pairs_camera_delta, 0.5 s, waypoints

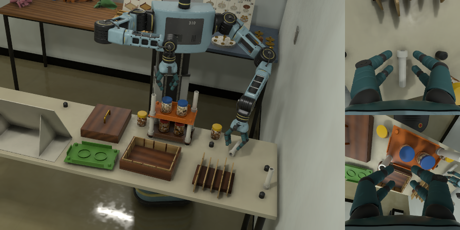R -29 -140 1868, -8 82 56, 98 -2 18, 34, tips 19 -25 131, 19 25 131, -19 25 131, -19 -25 131. L 307 146 1935, -22 91 35, -85 -35 38, 41, tips 18 29 131, 19 -29 131, -19 -29 131, -19 29 131. Base. Camera 1247, 9 -82 -56

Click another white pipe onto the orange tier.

R: position x=+0 y=+0 z=+0 grip=+1 thumb thumb_x=+0 thumb_y=+0 thumb_z=+0 index index_x=+0 index_y=+1 index_z=+0 middle middle_x=+0 middle_y=-1 middle_z=+0 ring ring_x=+0 ring_y=+0 ring_z=+0 | L: position x=+19 y=-35 z=+8 rotation rx=-26.9 ry=-11.6 rz=+12.4 grip=+1 thumb thumb_x=+0 thumb_y=+0 thumb_z=+0 index index_x=+0 index_y=+0 index_z=+0 middle middle_x=+0 middle_y=+0 middle_z=+0 ring ring_x=+0 ring_y=+0 ring_z=+0 | base forward=+0 left=+0 turn_left=+0.0
